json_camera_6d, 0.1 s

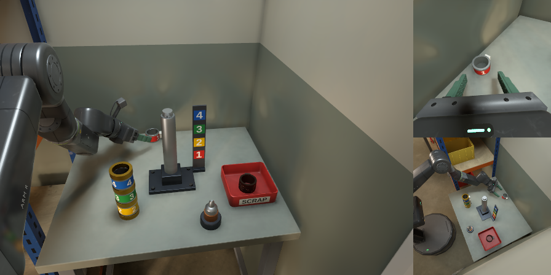R -239 -9 994, 47 17 86, 78 37 -50, 72. Base. Camera 605, 3 -83 -56
{"arm": {"position": [-0.239, -0.009, 0.994], "rotation": [0.406, -0.913, -0.041, 0.782, 0.371, -0.502], "gripper": 0.072}, "base": [0.000, 0.000, 0.000]}

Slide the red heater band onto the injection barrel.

{"arm": {"position": [-0.231, -0.012, 1.005], "rotation": [0.406, -0.913, -0.041, 0.781, 0.371, -0.502], "gripper": 0.072}, "base": [0.000, 0.000, 0.000]}
